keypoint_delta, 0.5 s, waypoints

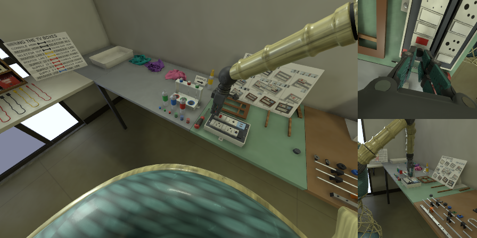R 224 527 494, 0 100 0, -53 0 -85, 16. Base. Camera 602, 0 77 63, 100 0 0

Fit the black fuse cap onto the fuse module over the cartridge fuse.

R500509500492501487509501514 B500500500
